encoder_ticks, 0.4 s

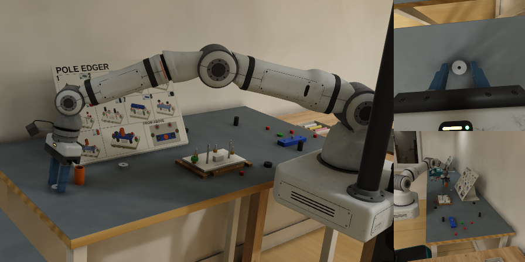R joints -51 72 41 6 59 144, 529 622 17, 2 17 -99, 100 -10 0, 42. Torso joints 510. Base. Camera -563 1262 614, 65 -68 -33, -70 -71 8
1462,2868,2514,2118,2719,3689,42,510,0,0,2048

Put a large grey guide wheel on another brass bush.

1462,2871,2513,2118,2717,3689,2,510,0,0,2048
